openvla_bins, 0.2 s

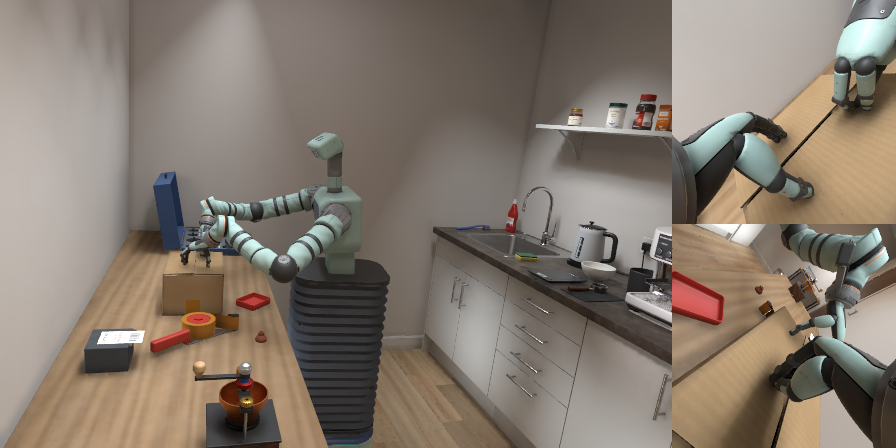R -513 120 1882, -24 97 8, 27 14 -95, 0, tips 10 38 101, 19 38 104, 3 43 106. L -509 143 1768, -16 88 45, 99 16 3, 68, tips 13 1 104, 18 -79 106, 4 -81 105. Base. Camera 733, 9 -97 -21

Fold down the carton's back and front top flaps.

128 126 128 128 128 128 0 128 128 128 128 128 128 128 128 128 128 126 128 128 128 128 203 128 126 128 128 129 128 127 129 128 128 128 128
